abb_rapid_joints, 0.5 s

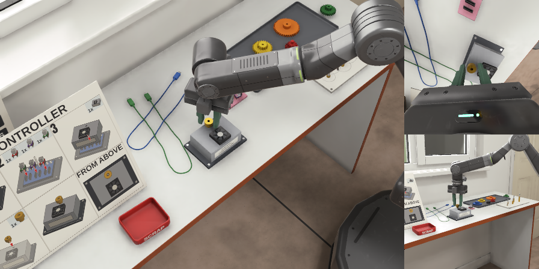R joints -36 52 54 0 73 -71, 618 327 812, 0 0 -100, -95 -30 0, 29. Torso joints 305. Camera 64 1062 1980, 37 -47 -80, -79 -61 0
MoveAbsJ [-36.2,52.4,54.0,-0.1,73.4,-71.2], vmax, fine, tool0;
g_MoveTo 29.4;
Set_torso [304.7];

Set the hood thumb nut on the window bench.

MoveAbsJ [-36.2,52.5,53.9,-0.1,73.6,-8.2], vmax, fine, tool0;
